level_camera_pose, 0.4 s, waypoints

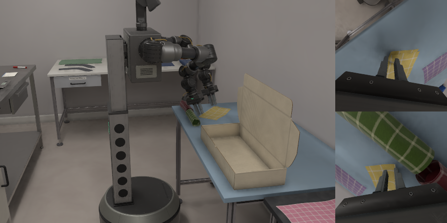R 209 747 2056, 38 91 -16, -76 41 51, 18. L 321 748 2242, 30 91 -28, 76 -41 -51, 18. Base. Camera 776, 0 34 94, 100 1 0
R552687764538591484424541551018 L580687811530591472576459449018 B500500500

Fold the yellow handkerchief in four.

R555680764536593488418537543022 L579680810529592475582463457022
